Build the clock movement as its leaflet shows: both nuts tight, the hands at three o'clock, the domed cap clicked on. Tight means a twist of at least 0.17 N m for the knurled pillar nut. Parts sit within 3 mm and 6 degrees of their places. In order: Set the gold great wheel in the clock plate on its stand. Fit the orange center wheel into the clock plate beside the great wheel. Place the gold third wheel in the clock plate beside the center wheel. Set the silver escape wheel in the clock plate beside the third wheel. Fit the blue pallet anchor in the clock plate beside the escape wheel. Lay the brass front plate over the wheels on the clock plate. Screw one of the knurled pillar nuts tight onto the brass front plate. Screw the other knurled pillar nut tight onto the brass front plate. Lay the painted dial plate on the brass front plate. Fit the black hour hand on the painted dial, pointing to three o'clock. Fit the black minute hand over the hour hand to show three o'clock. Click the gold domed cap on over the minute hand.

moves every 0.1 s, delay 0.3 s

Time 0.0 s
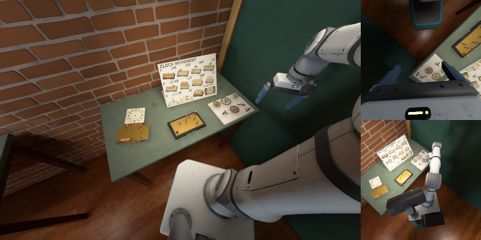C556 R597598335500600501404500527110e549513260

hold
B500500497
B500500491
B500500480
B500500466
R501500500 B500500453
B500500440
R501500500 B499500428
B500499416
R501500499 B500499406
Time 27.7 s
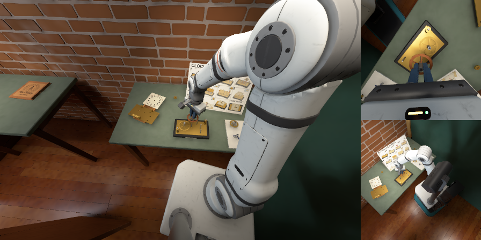C556 R518643351499600500433500574011e536519288

hold
hold
R500504500
R500510500
R500518500
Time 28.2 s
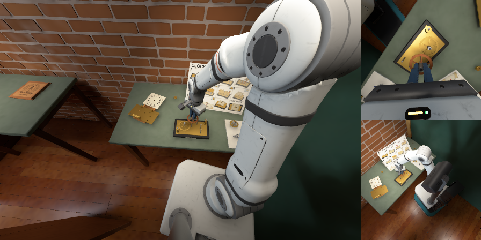C556 R518645350499600500433500574011e536519288

R500524500
R500528500
R500529500
R500527500
R500524500
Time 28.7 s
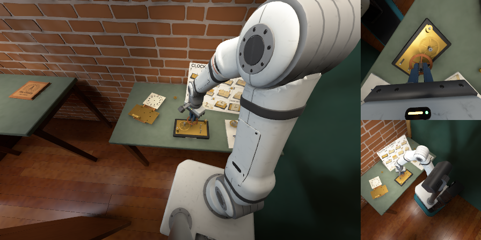C556 R518653351499600500433500574011e534522296

R500518500
R500511500501500500518
R500505500
hold
hold
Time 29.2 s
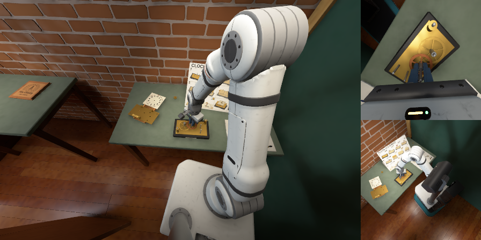C557 R518664351499600500433500574011e532527304

hold
hold
R500499500
R500494500
R500488500
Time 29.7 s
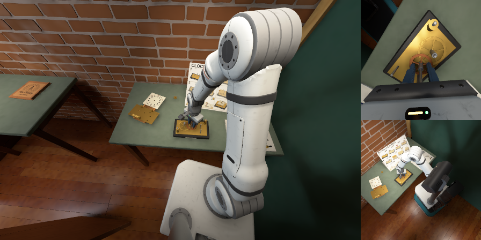C556 R518665351499600500433499574029e532527305

R500479500
R500472500
R500467500
R501466500
R503465500499497500500
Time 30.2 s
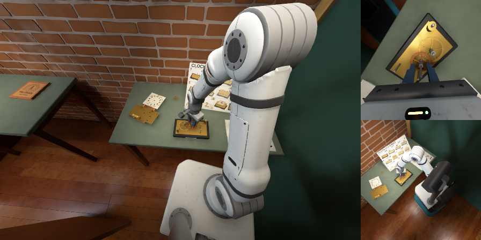C557 R518660351499600500433499574029e533525301

R508464501499493500500
R520468502500490500500
R533475504500489500500
R546485506500488500500
R553494507500487500500
